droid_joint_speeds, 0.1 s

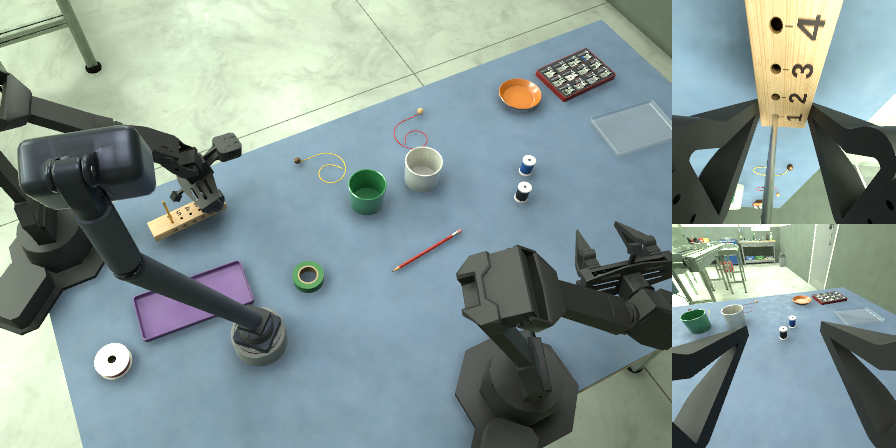R joints -69 -29 151 74 91 53, 289 -520 1030, 84 49 -23, 51 -86 5, 66. L joints 58 -3 133 -9 35 25, 245 203 860, 20 -17 -96, 64 77 0, 39. Camera -369 -300 1921, 51 19 -84, 33 -94 -2

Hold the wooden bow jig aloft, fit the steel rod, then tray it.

[0.00, 0.00, 0.00, 0.00, 0.00, 0.00, 0.00, 0.00, 0.52, -0.67, 0.04, 0.16, -0.03, 0.48]
